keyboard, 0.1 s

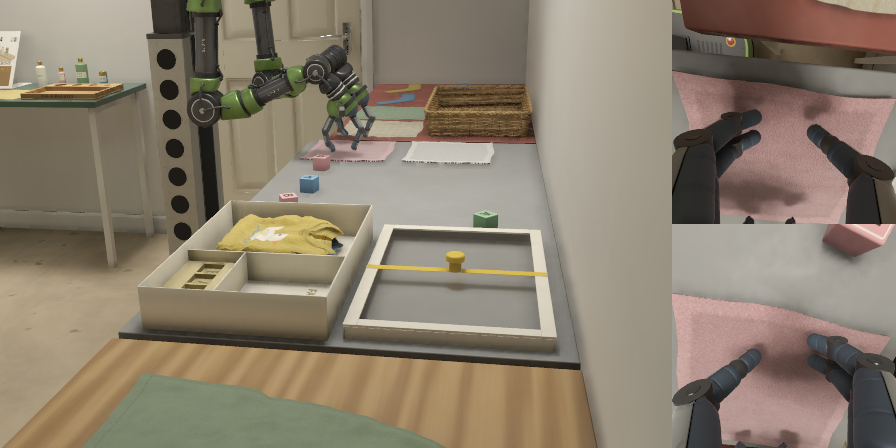R 6 519 2247, 0 100 0, -100 0 -7, 46, tips 0 -32 145, 12 31 147, -12 31 147. L 45 517 2418, -1 100 0, 98 1 -19, 46, tips 0 32 146, 12 -31 147, -12 -31 146. Base. Camera 560, -1 32 95, 100 3 0

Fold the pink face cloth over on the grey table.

R> f3 L> f3
